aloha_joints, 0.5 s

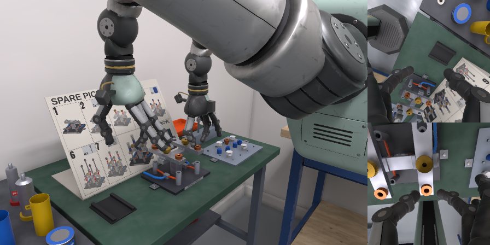R joints 115 11 -115 110 -65 17 -84, 445 -22 127, -2 -3 -100, 1 -100 3, 27, tips 0 -24 145, 23 81 144, 0 21 146, -23 82 143. L joints 140 51 -129 128 -74 24 6, 423 272 223, 1 0 -100, 90 44 1, 50, tips 0 35 145, 23 -99 133, 0 -33 147, -23 -96 135. Torso joints 759. Base. Camera -47 613 463, 62 -71 -33, -75 -66 2
[2.447, 0.895, -2.246, 2.239, -1.299, 0.418, 0.106, 0.39, 0.000, 0.035, 0.145, 0.023, -0.099, 0.133, 0.000, -0.033, 0.147, -0.023, -0.096, 0.135, 2.000, 0.195, -2.000, 1.917, -1.140, 0.303, -1.460, 0.21, 0.000, -0.024, 0.145, 0.023, 0.081, 0.144, 0.000, 0.021, 0.146, -0.023, 0.082, 0.143, 0.759, 0.000, 0.000, 0.000]

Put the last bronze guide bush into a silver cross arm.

[2.448, 0.896, -2.247, 2.239, -1.299, 0.418, 0.104, 0.40, 0.000, 0.035, 0.145, 0.023, -0.104, 0.128, 0.000, -0.033, 0.147, -0.023, -0.100, 0.132, 2.050, 0.450, -2.054, 2.003, -1.174, 0.288, -1.336, 0.33, 0.000, -0.030, 0.145, 0.023, 0.102, 0.130, 0.000, 0.029, 0.146, -0.023, 0.102, 0.130, 0.759, 0.000, 0.000, 0.000]
